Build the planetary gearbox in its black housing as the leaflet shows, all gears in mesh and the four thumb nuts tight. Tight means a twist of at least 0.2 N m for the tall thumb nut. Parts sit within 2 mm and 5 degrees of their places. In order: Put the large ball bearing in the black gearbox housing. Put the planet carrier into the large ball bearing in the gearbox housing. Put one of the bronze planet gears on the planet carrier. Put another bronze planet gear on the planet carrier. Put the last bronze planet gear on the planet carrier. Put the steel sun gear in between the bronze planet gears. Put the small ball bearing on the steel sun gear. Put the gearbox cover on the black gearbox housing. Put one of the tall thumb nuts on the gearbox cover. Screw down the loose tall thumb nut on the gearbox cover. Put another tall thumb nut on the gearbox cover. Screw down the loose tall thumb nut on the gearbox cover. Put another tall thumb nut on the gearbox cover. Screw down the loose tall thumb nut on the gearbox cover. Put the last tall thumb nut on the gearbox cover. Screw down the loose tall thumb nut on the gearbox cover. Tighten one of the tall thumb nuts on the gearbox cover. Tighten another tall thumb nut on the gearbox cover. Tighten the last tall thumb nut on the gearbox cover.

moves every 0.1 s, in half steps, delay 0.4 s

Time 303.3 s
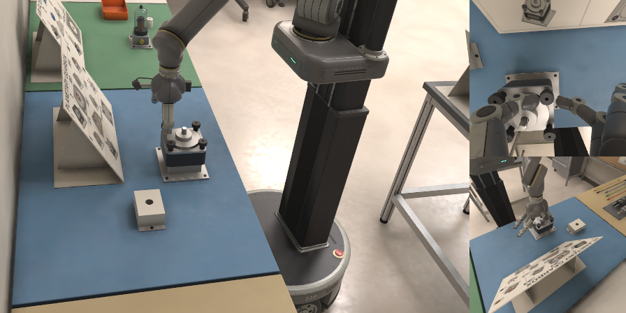C536 R473730595500600500487500599025t500474658i530622659m500523660r470624657e535584586

R500502500500516500500i500499500r500496504
R500502498500520500500t500506498m500496498r500494505
R500502500500522500500t500505499i500500499
R500502500500522500500i500502498r500498501
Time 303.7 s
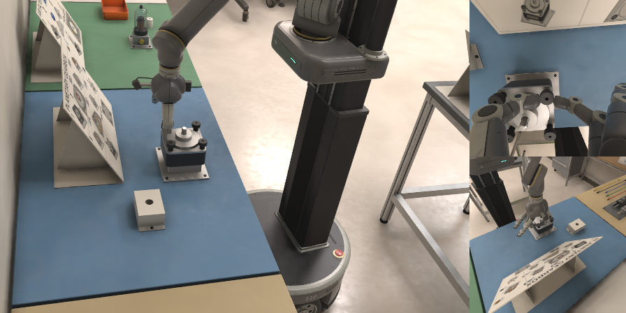C536 R473729595500600500489500599021t500474658i530622659m500518660r470624657e535584586

R500502502500522500500r500498501e509512485
R500502502500520500500
R500502502500518500500
R500504502500518500500
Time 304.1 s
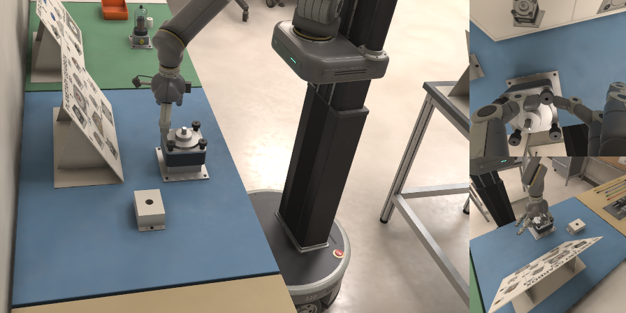C536 R473729595500600500503500600020t500476657i530617664m500519659r470619662e536585584

R500504502500516500500t500504498i500504497m500494497r500498502
R502502500500510498500
Rt500505498i500503498r500497503
hold
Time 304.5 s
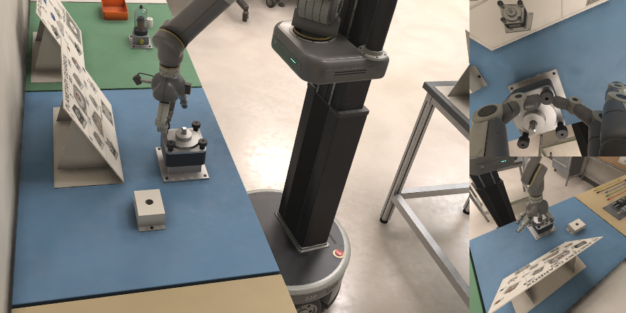C536 R473729595500600500518500598019t500476658i530616665m500519660r470617663e538586582

Rt500506498m500492497r500497502
Rt500504498m500494498r500499501
R500502502500502500500t500501499m500498499r500501499
R500502502500504500500t500499500m500501500
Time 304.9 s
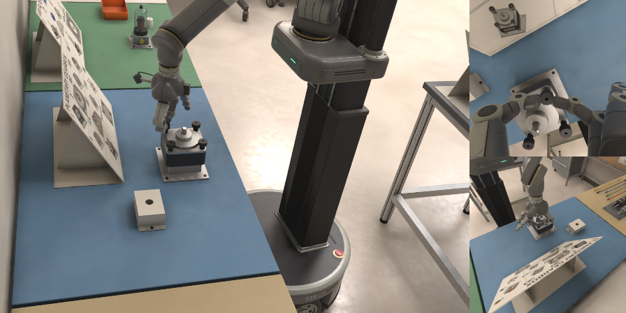C536 R473729595500600500526500597019t500476658i530618663m500518659r470615665e538587581

Rt500498500m500502500
R500500500502496500500t500496500m500504500
R500500500502466500500t500495500m500505500
R500498500500434500500m500505500r500501499
